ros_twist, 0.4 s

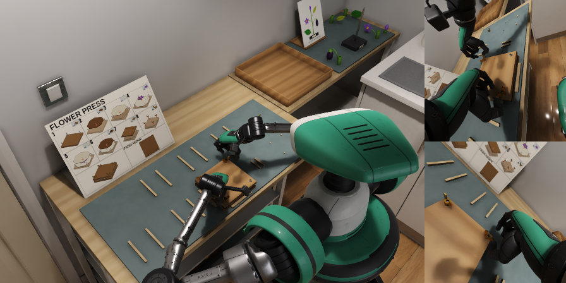R 507 -76 64, 0 1 -100, 99 16 0, 16, tips 17 25 107, 17 68 108, 6 44 71, -10 40 62, -22 41 55. L 384 75 65, 1 0 -100, -60 80 -1, 14, tips 17 -26 107, 17 -68 108, 6 -43 71, -10 -41 61, -22 -39 56. Base. Camera -199 653 1173, 51 -48 -71, -68 -73 0

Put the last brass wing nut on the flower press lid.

right_twist: {linear: {x: 0.063, y: -0.191, z: 0.019}, angular: {x: -0.01, y: -0.01, z: 0.28}}
right_gripper: {position: 0.015}
right_thumb: {thumb_x: 0.000, thumb_y: 0.000, thumb_z: 0.000}
right_index: {index_x: 0.000, index_y: 0.000, index_z: 0.000}
right_middle: {middle_x: 0.000, middle_y: -0.001, middle_z: 0.003}
right_ring: {ring_x: 0.000, ring_y: -0.001, ring_z: 0.007}
right_little: {little_x: 0.002, little_y: -0.002, little_z: 0.006}
left_twist: {linear: {x: 0.116, y: 0.137, z: 0.052}, angular: {x: -0.11, y: -0.31, z: 0.45}}
left_gripper: {position: 0.014}
left_thumb: {thumb_x: 0.000, thumb_y: 0.000, thumb_z: 0.000}
left_index: {index_x: 0.000, index_y: 0.000, index_z: 0.000}
left_middle: {middle_x: 0.000, middle_y: -0.001, middle_z: 0.002}
left_ring: {ring_x: 0.000, ring_y: 0.004, ring_z: 0.008}
left_little: {little_x: 0.000, little_y: 0.000, little_z: 0.006}
cmd_vel: {linear: {x: 0.000, y: 0.000}, angular: {z: 0.000}}
